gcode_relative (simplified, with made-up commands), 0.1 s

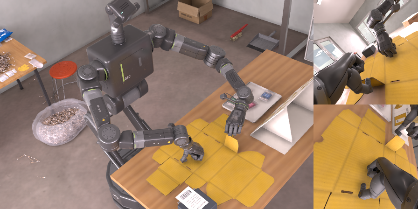R 500 -62 -8, -6 -26 -96, 25 93 -26, 11, tips 16 16 107, 20 42 63, 6 43 74, -10 40 66, -21 39 60. L 591 107 74, 17 -50 -85, -26 81 -53, 9, tips 17 -19 106, 21 -42 63, 6 -43 75, -10 -40 66, -22 -39 60. Base. Camera 1310 -857 1381, -59 46 -66, 69 71 -11

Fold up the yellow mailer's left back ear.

T1 G91 G1 X-0.2 Y-0.3 Z0.1 A0.0 B0.0 C0.0 S10.5
T2 G91 G1 X-0.5 Y-8.1 Z-1.9 A1.6 B0.4 C0.2 S10.1
